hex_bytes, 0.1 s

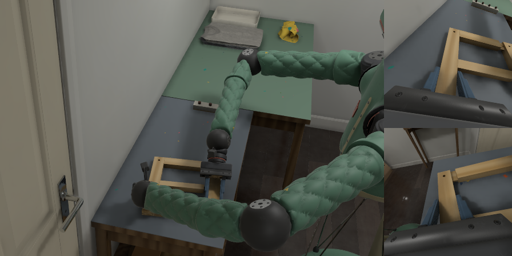R 144 1138 1269, -6 58 -81, -100 0 8, 40. L -72 1138 1296, 6 60 80, 100 0 -8, 40. Camera 1156, 3 56 83, 100 -6 0

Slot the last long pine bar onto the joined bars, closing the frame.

8018407F9800800800BB3800800800800800800BB4
